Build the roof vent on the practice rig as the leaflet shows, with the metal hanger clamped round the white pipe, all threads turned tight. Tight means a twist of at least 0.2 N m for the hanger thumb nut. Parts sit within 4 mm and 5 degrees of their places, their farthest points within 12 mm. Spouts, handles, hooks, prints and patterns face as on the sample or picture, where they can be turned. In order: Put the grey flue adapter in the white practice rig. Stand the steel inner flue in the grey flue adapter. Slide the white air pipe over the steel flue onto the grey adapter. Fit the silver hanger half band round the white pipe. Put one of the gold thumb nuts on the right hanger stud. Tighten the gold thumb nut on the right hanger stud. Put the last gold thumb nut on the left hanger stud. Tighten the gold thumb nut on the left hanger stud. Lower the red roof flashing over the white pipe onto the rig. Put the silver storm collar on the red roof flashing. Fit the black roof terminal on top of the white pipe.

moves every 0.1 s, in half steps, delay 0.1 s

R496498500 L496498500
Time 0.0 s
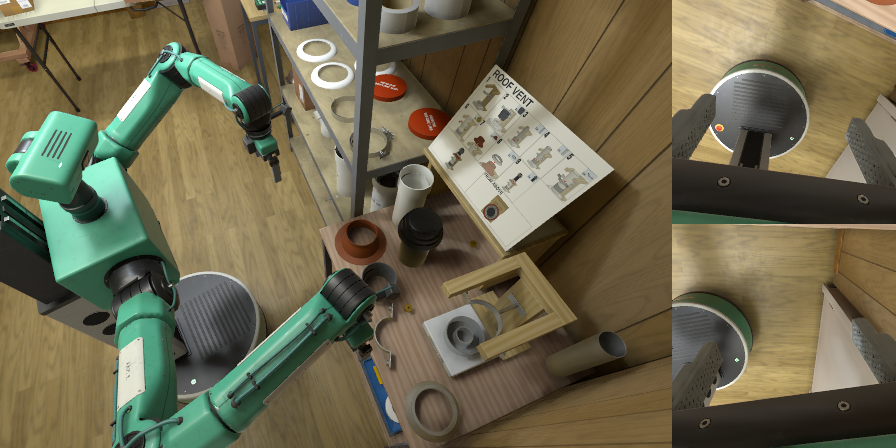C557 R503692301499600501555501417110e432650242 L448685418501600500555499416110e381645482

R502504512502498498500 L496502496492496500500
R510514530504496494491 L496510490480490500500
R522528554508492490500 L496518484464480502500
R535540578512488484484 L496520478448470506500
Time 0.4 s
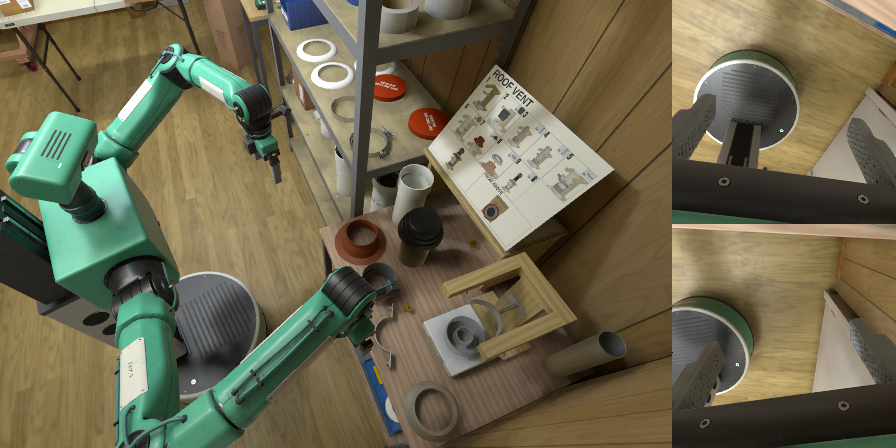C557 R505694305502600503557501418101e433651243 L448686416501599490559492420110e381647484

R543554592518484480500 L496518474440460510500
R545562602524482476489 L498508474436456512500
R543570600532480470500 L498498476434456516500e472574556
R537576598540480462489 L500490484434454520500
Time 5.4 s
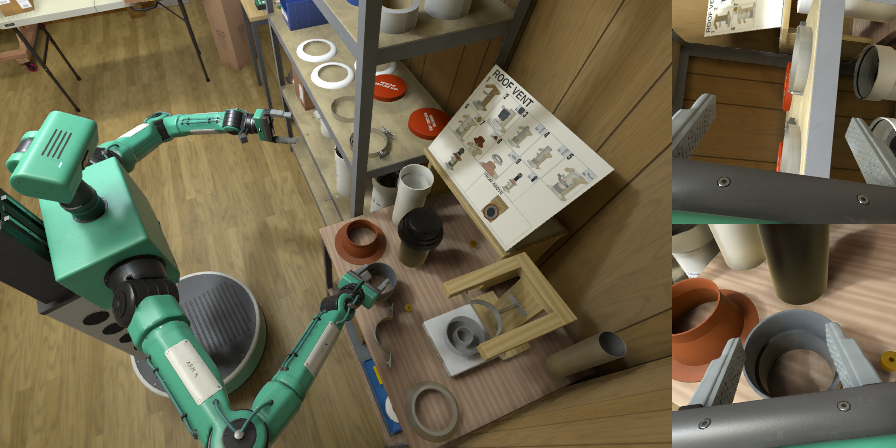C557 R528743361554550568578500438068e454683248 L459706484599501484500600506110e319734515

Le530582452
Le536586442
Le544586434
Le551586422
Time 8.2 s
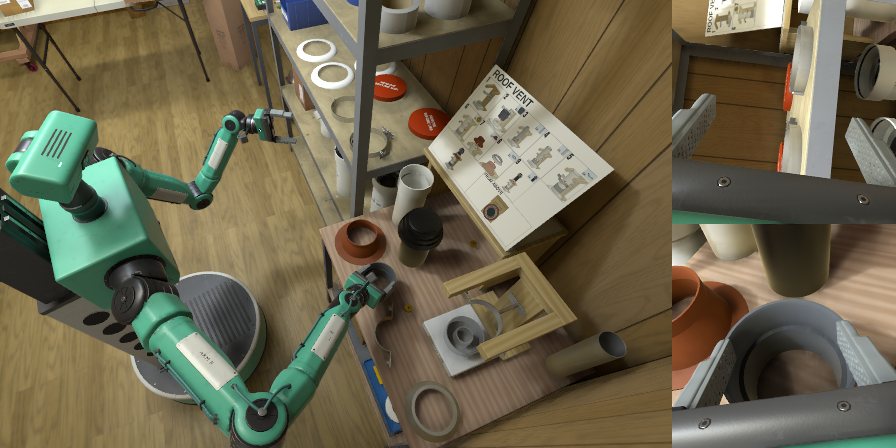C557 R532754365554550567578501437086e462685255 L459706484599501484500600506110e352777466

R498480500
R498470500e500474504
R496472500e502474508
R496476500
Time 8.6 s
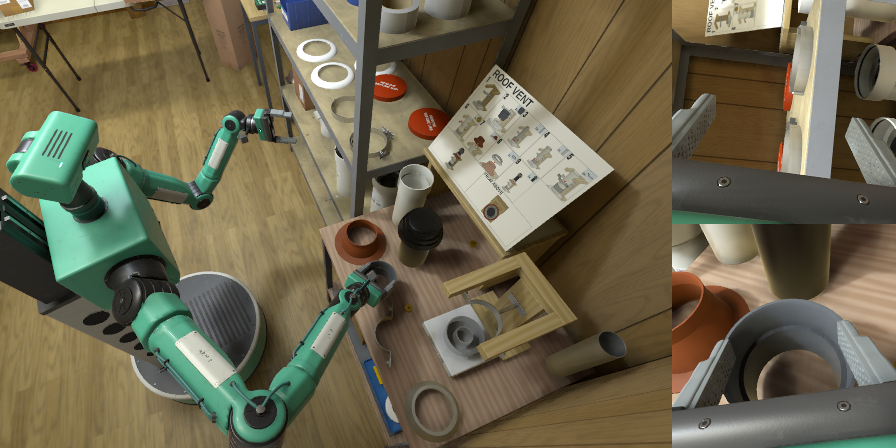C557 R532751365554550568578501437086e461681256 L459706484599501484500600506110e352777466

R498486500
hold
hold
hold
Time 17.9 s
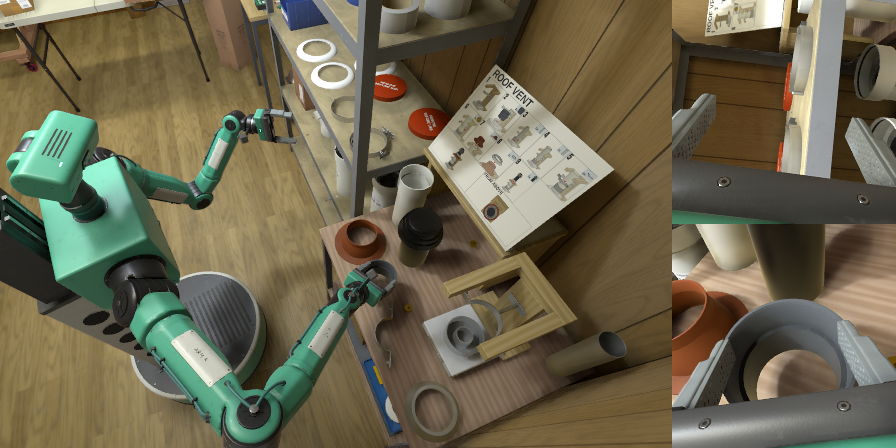C557 R532747363556551565576500435087e460677255 L459706484599501483500600506110e352777466

R494460440496514506500
R496458438496514506500
R500462428496518504500
R505464414496520502500e454448480
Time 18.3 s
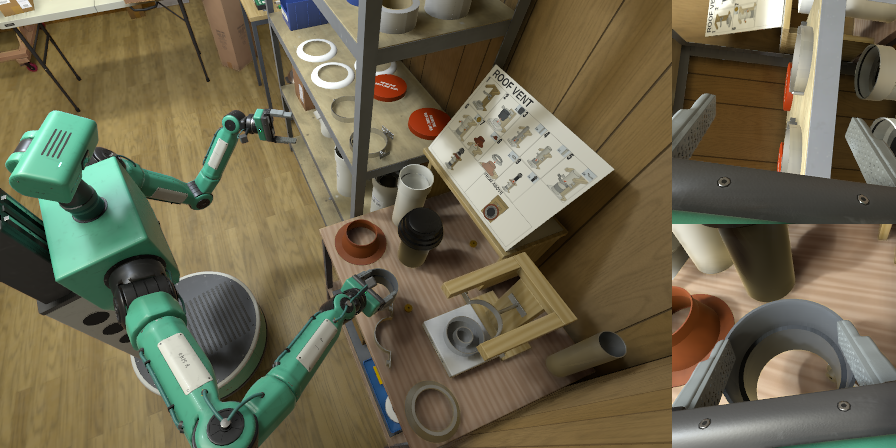C557 R531739350561554558569501427087e452669249 L459706484599501483500600506110e352777466

R515466404498524498500e454460478
R533478410502532486500e464540458
R550492428502540474500
R562502458500536474500
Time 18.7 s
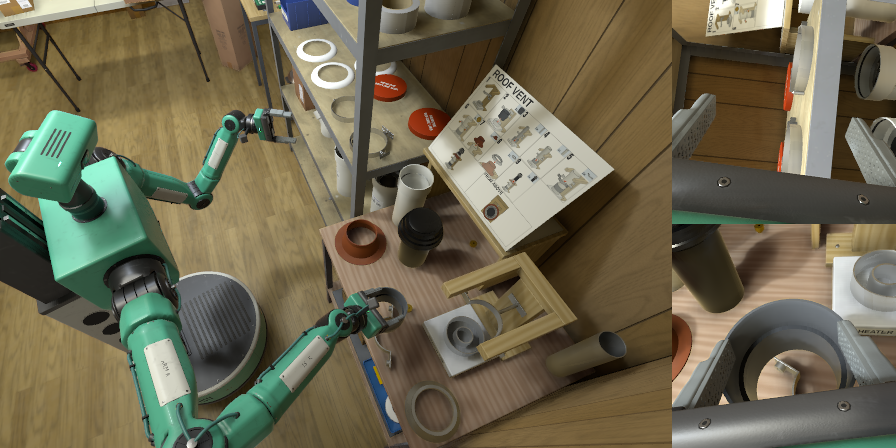C557 R536734332574551544552498415087e442665242 L459706484599500483501600506110e352777466

R566498480496530480500
R570494484494522488500e516692506
R572490480494516496500e518678528
R584480479494510504500e534642554
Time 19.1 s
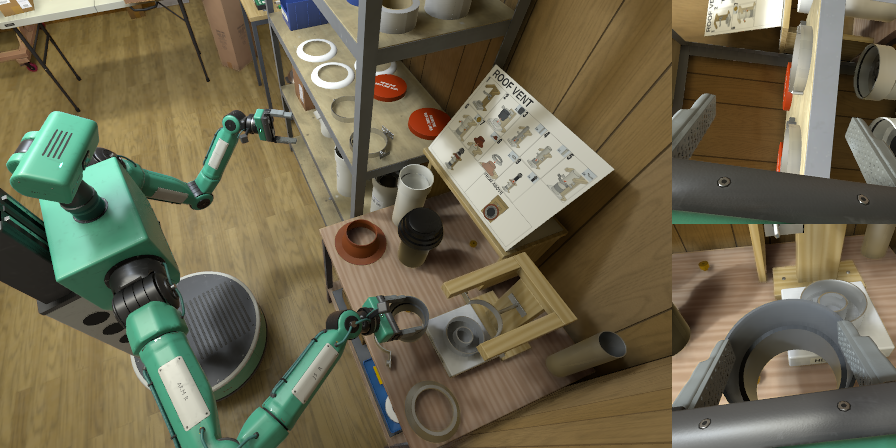C557 R551734326587542527535490407087e444699239 L459706484599501484500600506110e352777466

R596482475494506512500e548600568
R610486477498500514500
R616494479504498514500
R608506487510496510500
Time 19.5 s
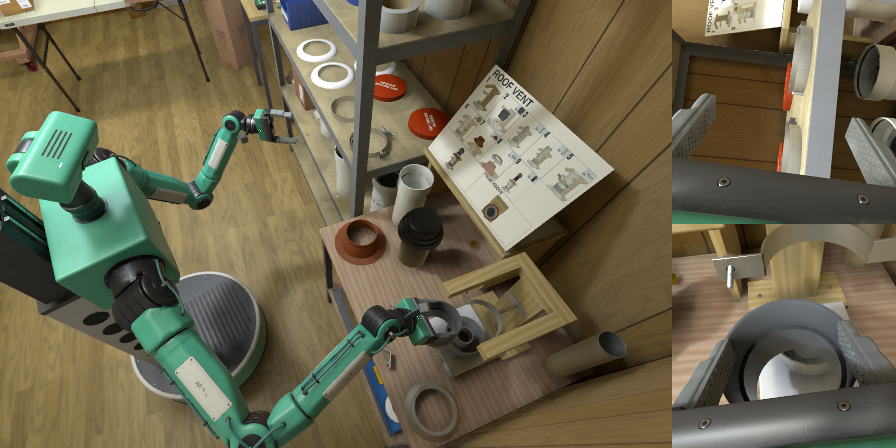C557 R573731322583550524533490406087e453721251 L459706484599501484500600506110e352777466

R592514495512496504500
R570514500510498500500
R548512500508498500500
R524506500
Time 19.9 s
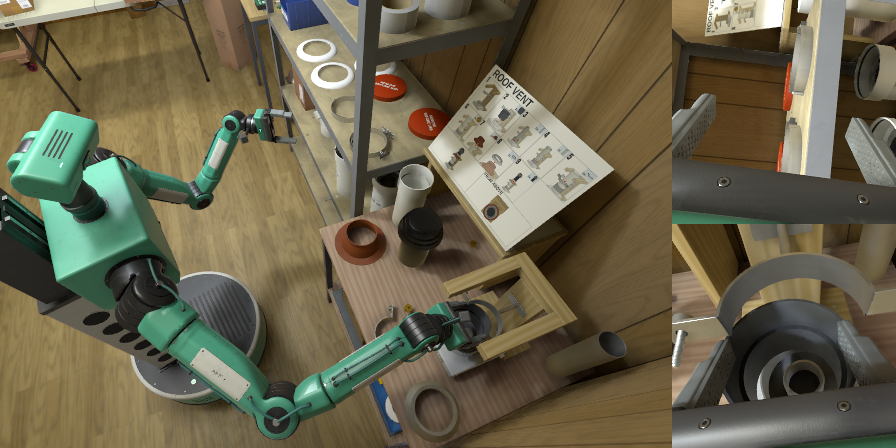C557 R592734322580551531537499407087e464727267 L459706484599501484500600506110e352777466

hold
hold
hold
hold
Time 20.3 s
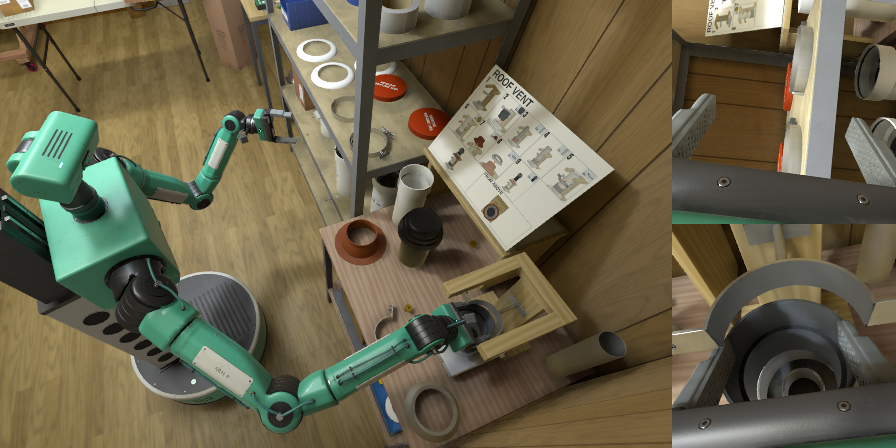C557 R594735322580551532537500407087e466728270 L459706484599501484500600506110e352777466

hold
R500506494502500498500
R500518490
R498530492
R498534496
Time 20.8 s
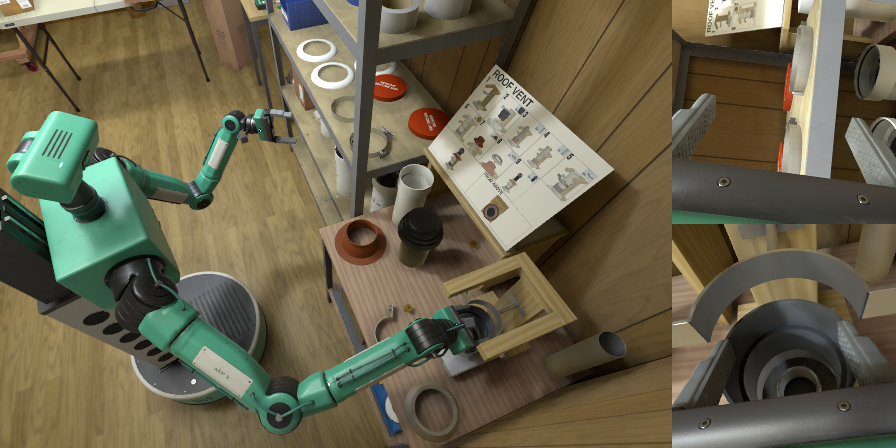C557 R594738321581550532537501407087e465729270 L459706484599501484500600506110e352777466

R498534500
R496530502
R496520502
R496510500
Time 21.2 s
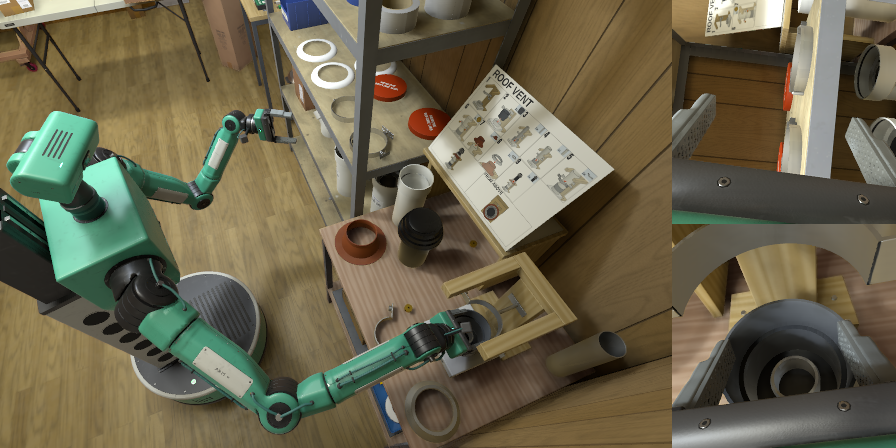C557 R594746320581550532537501407087e464731270 L459706484599501484500600506110e352777466

R496502500
hold
hold
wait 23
R496500500500500500490
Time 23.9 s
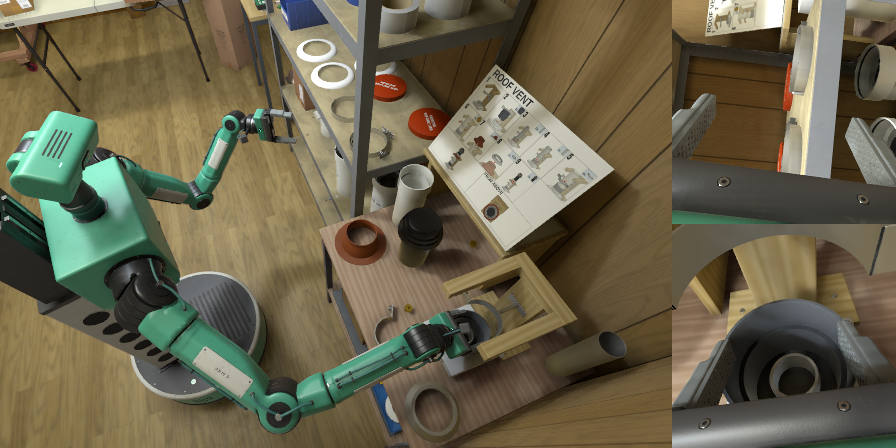C557 R594747321581549532537501407087e464732270 L459706484599501484500600506110e352777466

R496500500500500500490
R496500500500500500490
R498496500500500500491
hold
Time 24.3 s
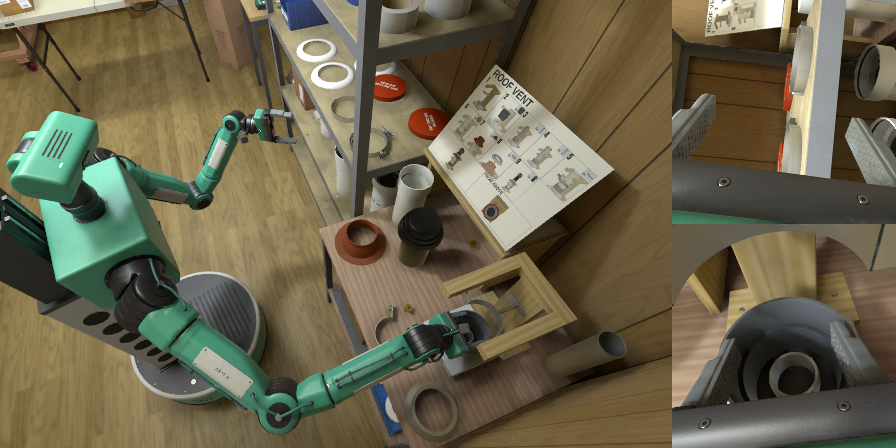C557 R594747320581549532537501407068e463732270 L459706484599501484500600506110e352777466

hold
L496498502
R494480498 L482508504492498502500
R486458496 L460520510480498506500
R464448500502494500500 L432536516466498510500e460528470
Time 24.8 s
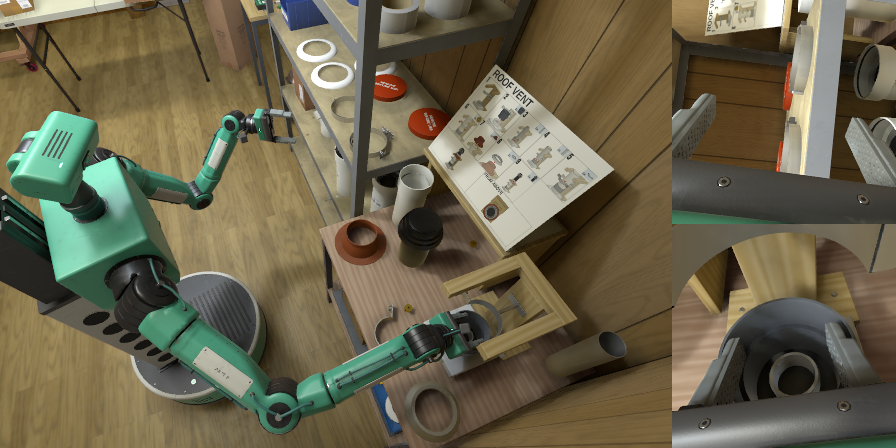C557 R594746320581550532537501407068e463732270 L458706484599501484500600504110e351778466

R442454510504486500500 L408550523452496514500e444536460
R422462527510478498500 L394560525444494516500e432540456
R408468547514474498500 L386564527440492518500e424536456
R406464563518476496500 L384568527438490518500e424532452
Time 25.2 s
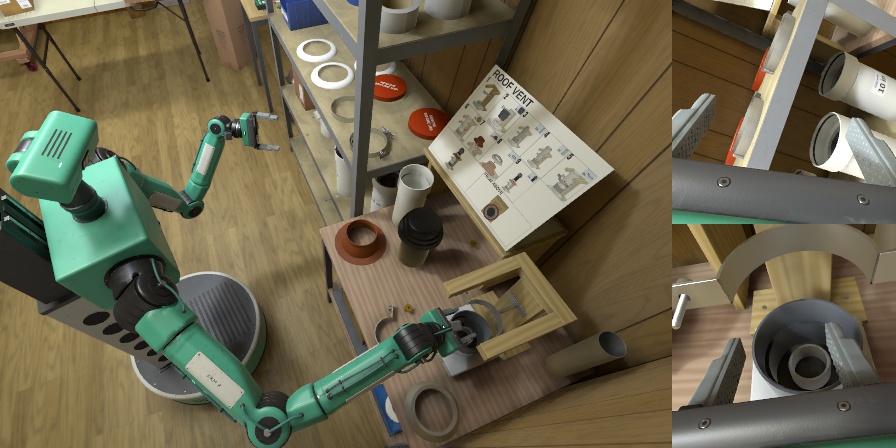C557 R583737322578548541545504411068e458727260 L441716488599505486491596472110e340785458

R414456573520478494500 L384568527438488520500e424526452
R421450579522478494500 L382568527436488520500e426522452
R425444578522478492500 L382566527436486518500e426516452
R425444578522480492500 L386562523440484518500e430512452
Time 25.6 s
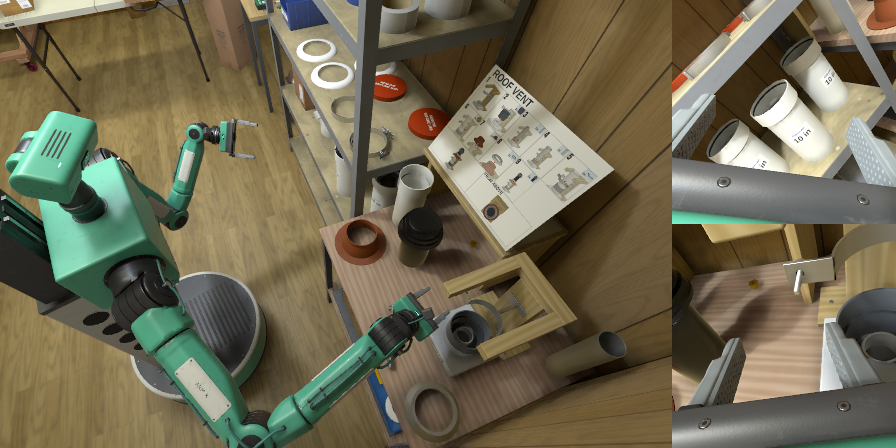C557 R565728337571539559559513420068e452724251 L416731494599513490484571432110e323791448

R424444576522482490500 L394554519444482516500e438508456
R422442575522484490500e492508496 L418542513456486514500e452504466
R420444573522484490500 L444530508470490510500e468502476
R420442571524484488500 L468514504484494504500e484500488
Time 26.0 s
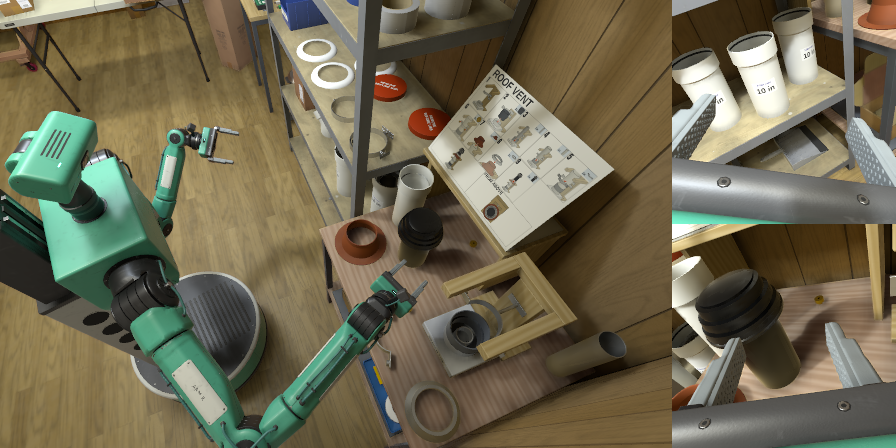C557 R549717353564524573570521431068e449725249 L395742497598521495487537408110e310793438

R418444569524484488500
R418442567522486488500 L498500500
R416440567522488486500
R416440565522488486500
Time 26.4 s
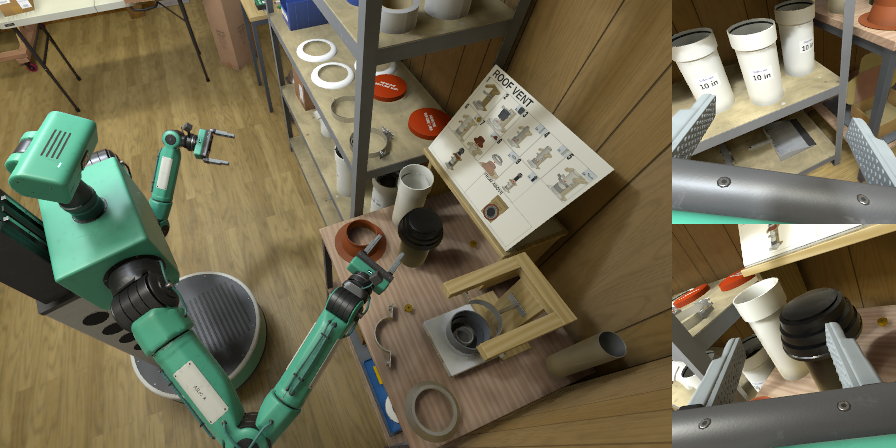C557 R533705367557506582578525443068e448732252 L391744498597523496489531405110e308793436

R416440563522488486500
R416440563522490486500
R414442563524490488500
R418444561522490488500
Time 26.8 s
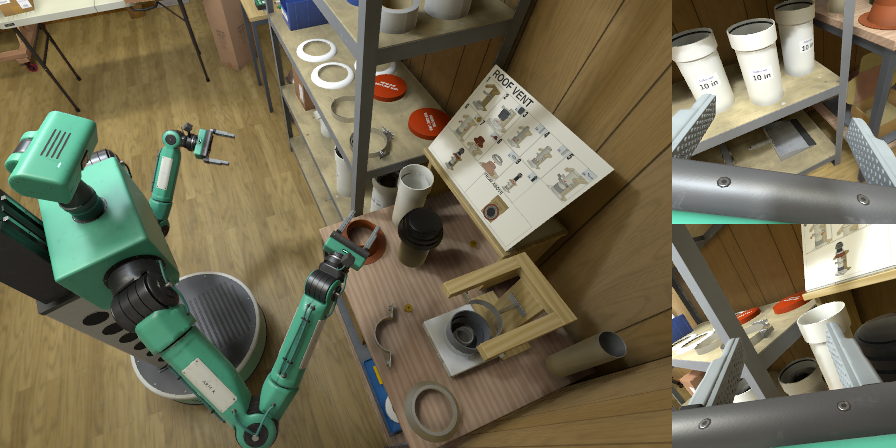C557 R515693380550487585585526454068e449748264 L391744498597523496489531405110e308793437

R422446557520492488500
R436456544516494490500
R454468530514496492500
R476482514
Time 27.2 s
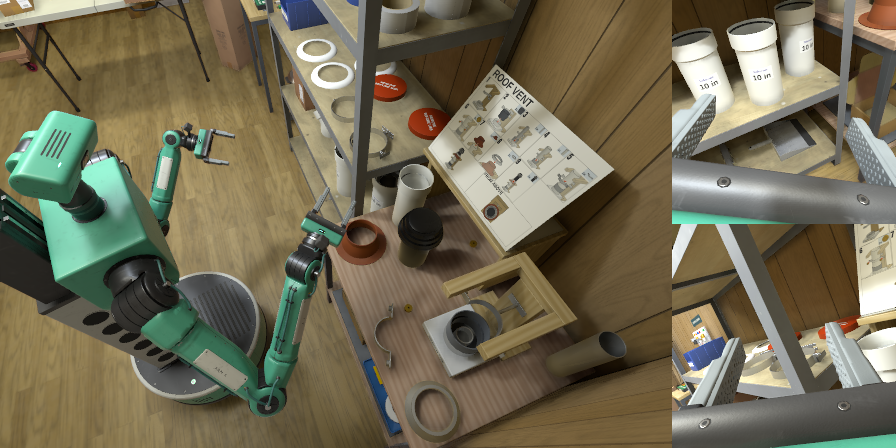C557 R499682392544471585589525462068e449761282 L391744498597523496489531405110e308793437

hold
hold
R498500498
hold
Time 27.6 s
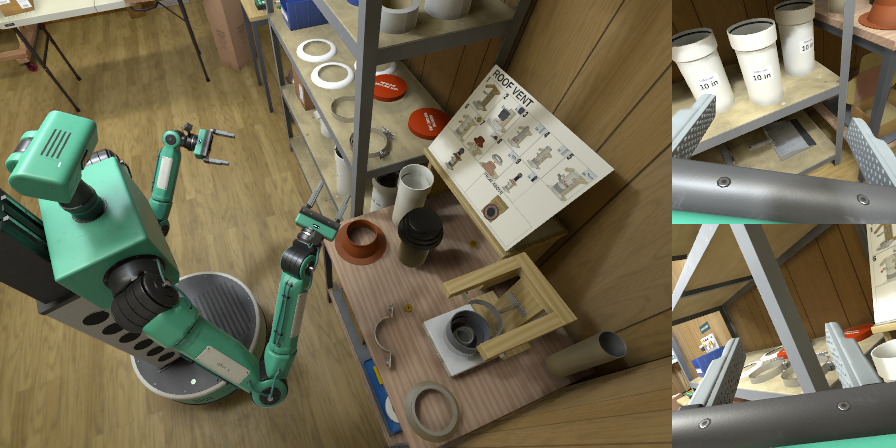C557 R497680394543467584590524464068e449764286 L391744498597523496489531405110e308793437

hold
hold
R498500500
hold
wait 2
